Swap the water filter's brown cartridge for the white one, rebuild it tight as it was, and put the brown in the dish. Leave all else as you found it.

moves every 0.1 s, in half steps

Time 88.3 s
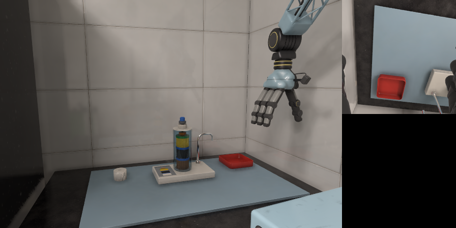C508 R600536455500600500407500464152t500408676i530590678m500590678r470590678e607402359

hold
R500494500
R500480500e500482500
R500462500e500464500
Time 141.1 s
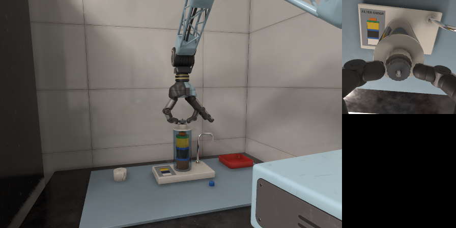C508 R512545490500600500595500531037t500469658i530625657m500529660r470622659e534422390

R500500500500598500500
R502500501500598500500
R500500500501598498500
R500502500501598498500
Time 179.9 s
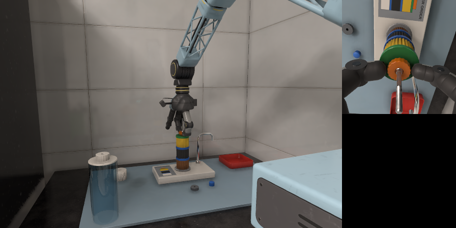C508 R512558490500600500468500595031t500471658i530623658m500526660r470625657e548425400

R500500500500490500500t500504500m500495500
R501500498500480500500t500499500m500499500
R501500498500464500500t500501499i500499500m500495498r500497503
R500500500500438500500t500505497i500496503m500489495r500493506
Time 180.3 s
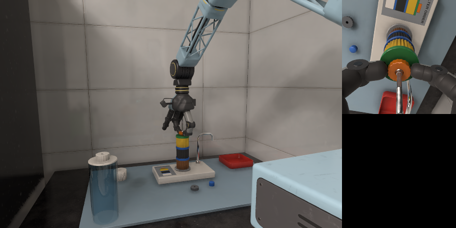C508 R512558490500600500452500588029t500473658i530621660m500524660r470624658e549425401

R502500501500414500500t500507496i500492506m500486493r500493506
R501498498500400500500i500493505r500492506
R501498498500396500500t500508497i500495504m500487494r500492506
R502498499500396500500i500498501r500492506
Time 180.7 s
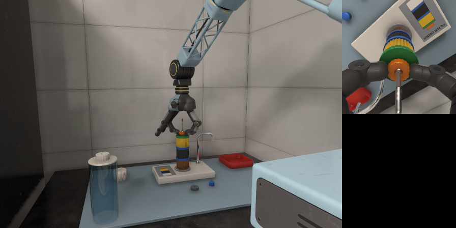C508 R511558490500600500407500537024t500475657i530608670m500522659r470614666e556425404

R502498499500396500500m500487495r500492505
R501498498500398500500r500492505
R501498498500398500500i500503498m500486494r500492505
R501498498500398500500i500504497r500492505
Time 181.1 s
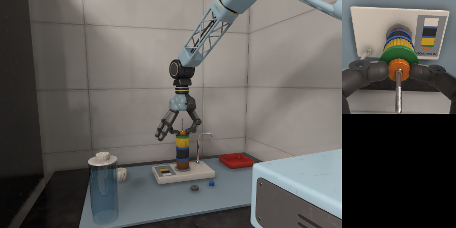C508 R512558490500600500406500466024t500475657i530604673m500522659r470605672e564427408

R500498500500396500500
R500498500500396500500
R500498500500398500500
R501498498500400500500e547520519
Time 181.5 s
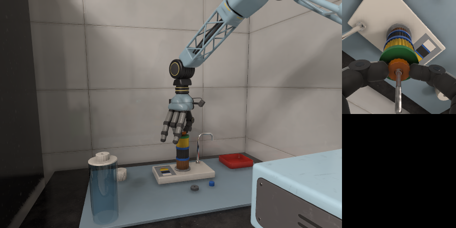C508 R511558490500600500451501413024t500475657i530602674m500522659r470600675e572429411

R500498500500402500500
R500498500499402502500
R500498500500402500500
R500498500500402500500
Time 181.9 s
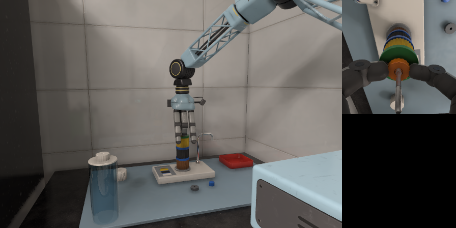C508 R512558490500600500518500402024t500475657i530602674m500522659r470600675e581434415

R500498500500402500500
R500498500500416500500
R500498500500450500500
hold
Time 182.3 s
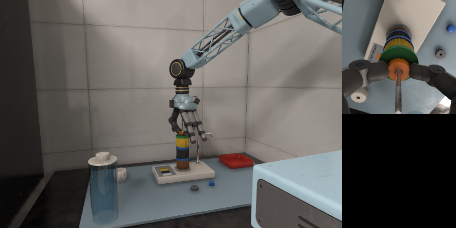C508 R512558490500600500561500421024t500475657i530602674m500522659r470600675e586437417

Rt500507497i500506496m500487494r500499500
hold
hold
Rr500497501
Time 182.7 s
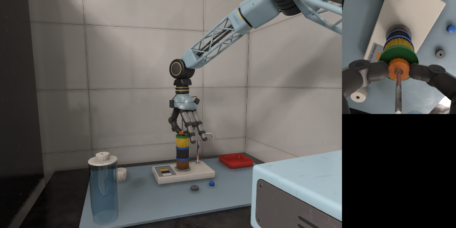C508 R512558490500600500561500421024t500475657i530603674m500522659r470599675e586437417

Rt500504498i500503498m500492497r500498501
R500500500500502500500t500501500i500501500m500498500r500501500
R500500500500504500500t500499500m500501500
R500500500500506500500
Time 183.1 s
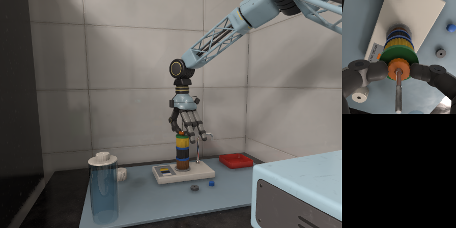C508 R512558490500600500560500420026t500474657i530603674m500523660r470599675e585437417

R500500500500512500500t500499499
R500500500500524500500t500499500i500498501m500500499
R501500498500542500500t500495500i500503498m500504500r500504497
R501500498500568500500t500495500i500503498m500505499
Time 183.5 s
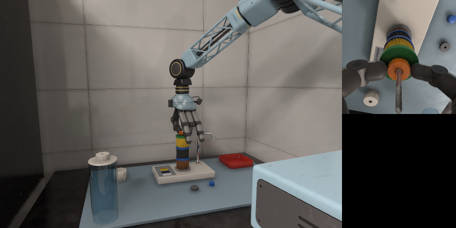C508 R512558490500600500546500411030t500472657i530602674m500525660r470600675e584436416

R501500498500588500500t500495500i500502499r500504498
R500500500500598500500t500499500i500506497m500501500r500507496
R500500500500600500500i500512491r500513492
R500500500500598500500t500501501i500510493r500515490
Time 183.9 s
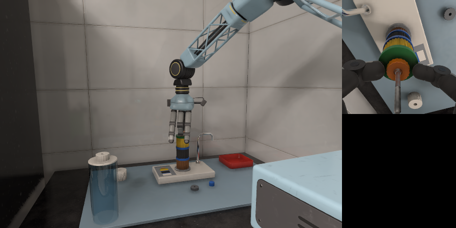C508 R511558490500600500483500401037t500469657i530610669m500529660r470608670e577432413

R502498501500598500500r500514489
R502498501500598500500i500512490r500510492
R500500500500600500500i500509492
R500500500500602500500i500508493
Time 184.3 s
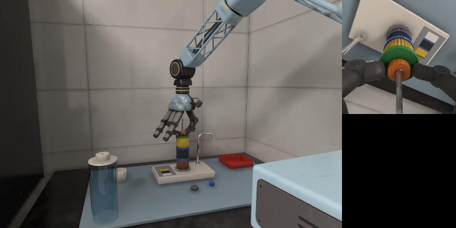C508 R512558490500600500418500442036t500469658i530618662m500528660r470622659e570429410

R500500500500602500500i500505496r500503497
R500500500500602500500i500505496
R500500500500602500500i500505496
R500498500500602500500r500504497
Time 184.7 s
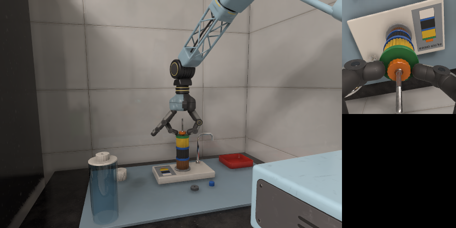C508 R512558490500600500401500510036t500469658i530623658m500528660r470621660e562426406

R502498501500602500500
R502500501500602500500r500503497
R500502500498602499500
R501500498498602499500
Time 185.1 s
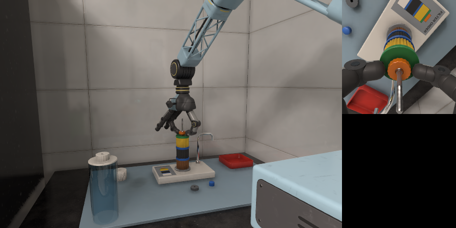C508 R512558490500600500432500573036t500469658i530625657m500528660r470625657e554425403

R500500500501602498500
R500500500501578498500
R498500499500538500500
R502500501500510500500
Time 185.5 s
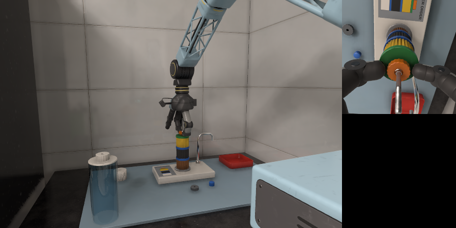C508 R512558490500600500470500595036t500469658i530625657m500528660r470625657e548425400

hold
hold
R498500499500496500500t500502500m500498500
Rt500505500m500495500
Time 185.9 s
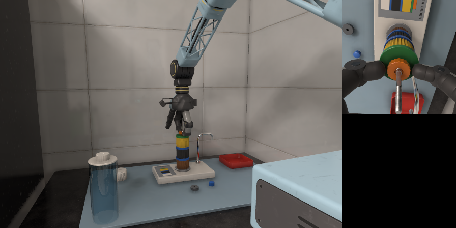C508 R512558490500600500469500595034t500470658i530625657m500527660r470625657e548425400

R501500498500494500500
R501500498500490500500t500504500m500496500
R500500500500480500500t500500499m500498499
R500500500500464500500t500502498i500496504m500492497r500495504
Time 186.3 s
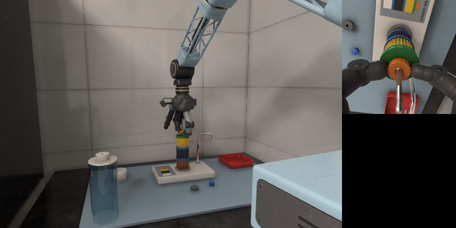C508 R512558490500600500460500592029t500473658i530625657m500525660r470625657e549425401

R500500500500438500500t500506497i500493506m500487494r500493506
R501498498500412500500t500507497i500493506m500486494r500493506
R502498499500400500500t500508497i500492506m500486494r500492506
R502498499500396500500t500508497i500492506r500492506
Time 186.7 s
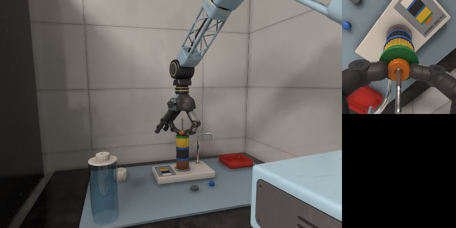C508 R512558490501600500415500553025t500475657i530616664m500522659r470616664e555425403

R502498499500396500500i500492506r500492506
R502498499500398500500i500492505r500492505
R501498498499398502500i500492505r500492505
R501498498499398502500i500492505r500492505
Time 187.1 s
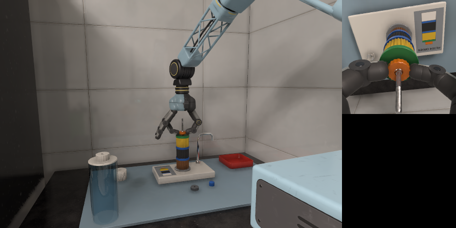C508 R512558490500600500401500483024t500475657i530606671m500522659r470606670e563426407

R500498500500396500500i500492505r500492505
R500498500500396500500m500486494r500492504
R501498498500398500500
R502498499500400500500
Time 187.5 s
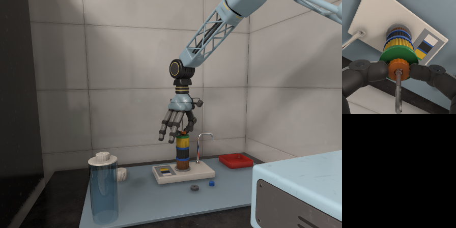C508 R512558490500600500430500429024t500475657i530600675m500522659r470598675e571429410

R500498500500400500500r500497501
R500498500500400500500
R500498500500402500500
R500498500500402500500
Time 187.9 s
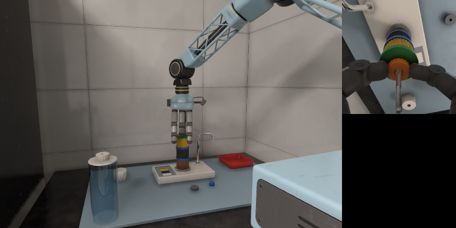C508 R512558490500600500492500400024t500475657i530600675m500522659r470595676e578432414

R500498500499402502500
R500498500499402502500
R500498500500416500500
R500498500500450500500
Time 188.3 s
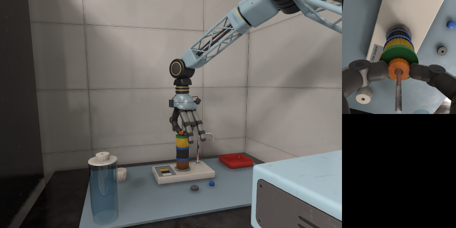C508 R512558490500600500559500419024t500475657i530600675m500522660r470595676e584436417

hold
hold
Rt500506497m500489495
R500498500500504500500t500502499m500495498
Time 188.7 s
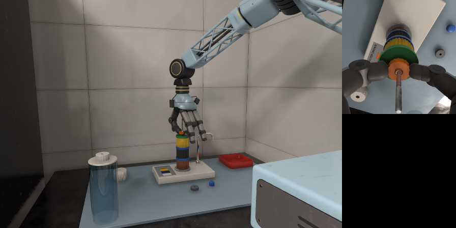C508 R512558490500600500561500421024t500475657i530600675m500522660r470595676e585437417

R500498500500506500500t500499500m500499500
R500500500500510500500m500501500e502500501
R500500500500520500500t500499500e500498500
R500500500500536500500
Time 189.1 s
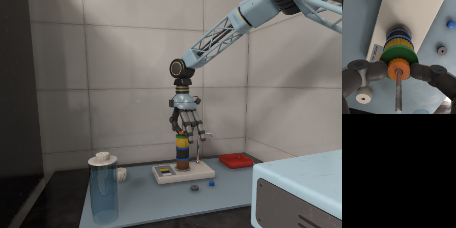C508 R512558490500600500552500415028t500473658i530600675m500524660r470595676e585437417

R500500500500562500500t500498500m500502500
R501500498500584500500t500495499m500504499
R501500498500596500500
R500500500500598500500t500496500
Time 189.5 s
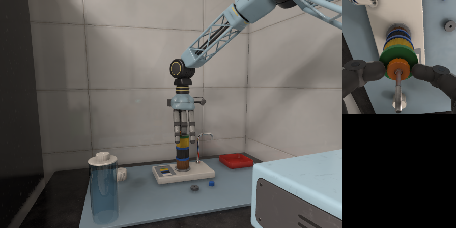C508 R512558490500600500497500400036t500469657i530600675m500528659r470595676e580433415

R500500500500600500500t500499500i500512492m500501500r500514493
R500500500500600500500t500501501i500518488r500520489
R500498500501602498500i500519487m500500501r500522486
R502498501501602498500i500514489r500515489
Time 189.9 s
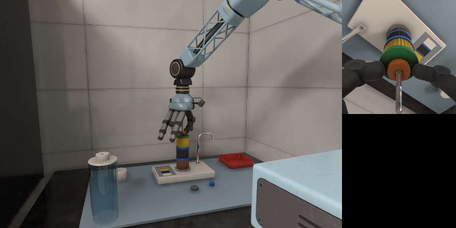C508 R512558490500600500433500426036t500469658i530617663m500529660r470615665e573429411

R500500500500602500500i500509493r500511491
R502500499500602500500
R502500499500602500500i500503497r500504496
R500500500500602500500r500502498
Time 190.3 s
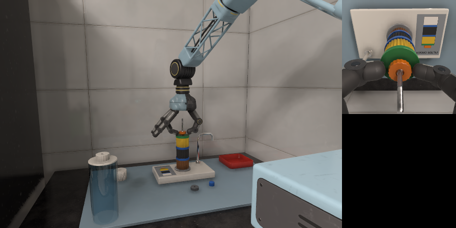C508 R512558490500600500402500480036t500469658i530624658m500528660r470623658e565427407

R500500500500602500500i500501499
R500498500500602500500i500505496
R500498500500602500500i500505496r500501500
R500500500500602500500
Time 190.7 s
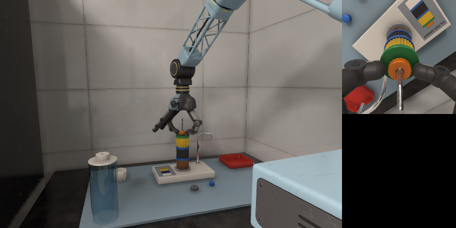C508 R512558490500600500418500557036t500469658i530625657m500528660r470625656e557425404

R502500501500602500500
R502500501500602500500
R500500500500584500500
R498500499500548500500
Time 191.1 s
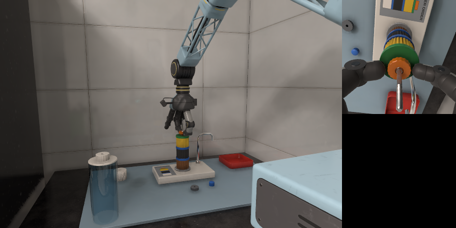C508 R512558490500600500468500595036t500469658i530624658m500528660r470625657e549425401

R500500500
hold
hold
R500500500500496500500t500501500i500501499m500498500
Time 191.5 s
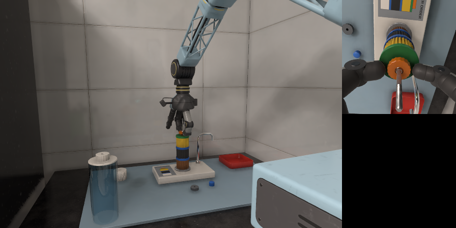C508 R512558490500600500470500595036t500469658i530624658m500528660r470625657e548425400

Rt500505500m500495500
R500500500500494500500m500495500
R501500498500490500500m500495500
R501500498500480500500t500499500m500499500
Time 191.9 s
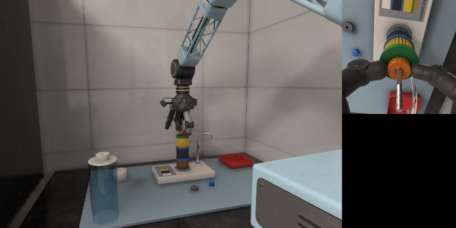C508 R512558490500600500464500593029t500473658i530623659m500525661r470625657e549425401

R501500498500464500500t500501498i500500499m500494497r500498501
R498500499500438500500t500505497i500497503m500488494r500495505
R499500498500412500500t500507496i500493506m500485492r500493506
R501498498500400500500i500492506m500487494r500492506
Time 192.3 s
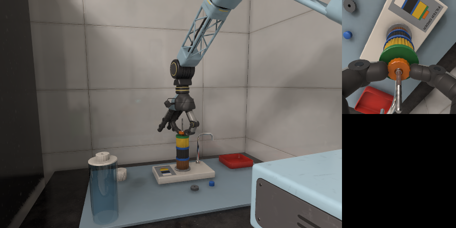C508 R512558490500600500432500574025t500474657i530619662m500522659r470621660e553425403

R501498498500396500500t500507497i500492506m500486494r500492506
R501498498500396500500t500507498i500493505r500492506
R501498498500396500500i500493504r500492505
R501498498500396500500i500494504r500492505
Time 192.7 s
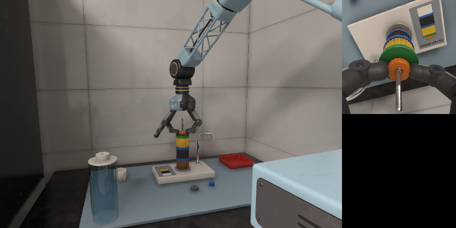C508 R511558490500600500401500511024t500475657i530609669m500522659r470611668e561426406

R502498499500396500500i500495503r500492505
R502498499500396500500i500494503r500492505
R501498498500396500500i500496502r500492505
R502498499500396500500i500496502r500494503
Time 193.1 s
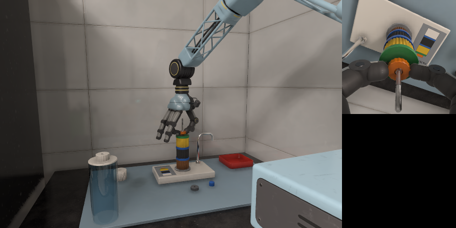C508 R511558490500600500424500435024t500475657i530602673m500522659r470600674e569428410

R502498499500398500500t500507497i500496502
R502498499500400500500
R502498499500400500500i500496502r500498501
R502498499499400502500
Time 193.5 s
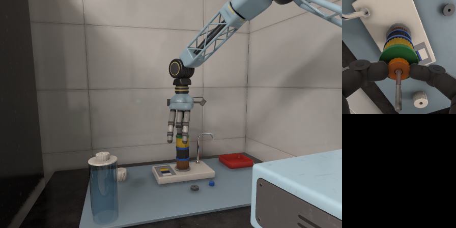C508 R511558490500600500484500401024t500475657i530598675m500522659r470597676e576431413

R502498499499402502500
R502498501500402500500
R500498500500402500500
R502498501500416500500e535524516
